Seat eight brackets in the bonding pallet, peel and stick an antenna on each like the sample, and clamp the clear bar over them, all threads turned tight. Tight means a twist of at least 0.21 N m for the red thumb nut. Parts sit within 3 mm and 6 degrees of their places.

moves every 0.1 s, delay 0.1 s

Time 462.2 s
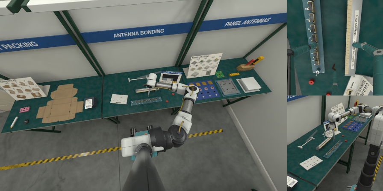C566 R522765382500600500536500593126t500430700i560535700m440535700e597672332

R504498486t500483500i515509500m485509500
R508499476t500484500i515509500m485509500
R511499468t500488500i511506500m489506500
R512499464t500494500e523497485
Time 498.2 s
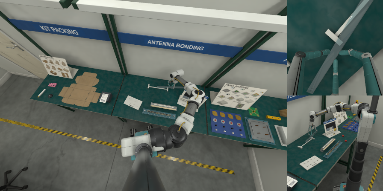C566 R593783410494600500498500600029t500476699i516511698m484511698e606674324

R499485498
R499480498
R499478498t500508498m502493498e503490501
R499482498
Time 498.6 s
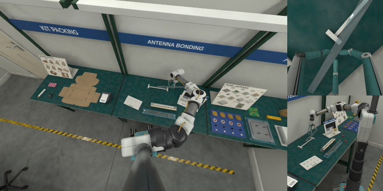C566 R593779410494600500498500600029t500476699i516511698m484511698e608673323

R499488498
Ri498493499m502494499
hold
hold
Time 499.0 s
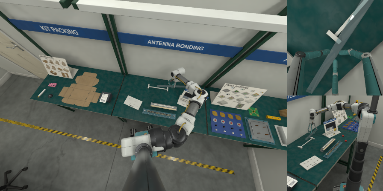C566 R593775410494600500498500600029t500476699i516510698m483510698e609670323

hold
hold
R499497498i499493499m501494499
hold
hold
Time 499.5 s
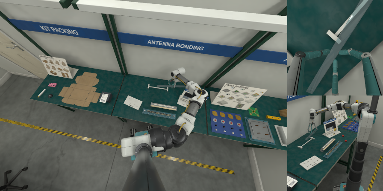C566 R593775410494600500498500600030t500476699i517510698m483510698e609670323

hold
R487496491500501500500
R475494483500502500500
R460492472499503499500
R451491463499504499500
